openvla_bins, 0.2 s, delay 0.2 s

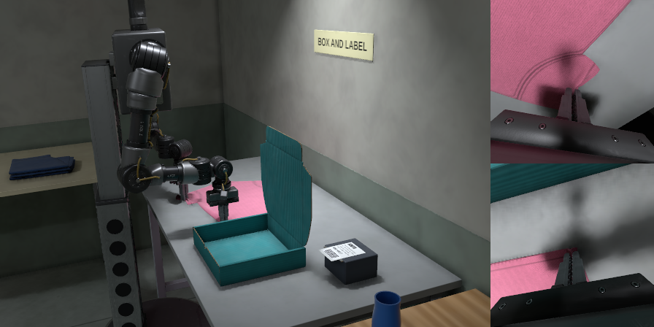R -79 212 1868, 5 95 30, -93 15 -32, 4. L -256 141 2115, 4 95 30, -60 26 -75, 5. Base. Camera 781, -4 -95 -30

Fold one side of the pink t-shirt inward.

129 124 128 127 128 129 0 129 117 126 123 141 121 14 128 128 128
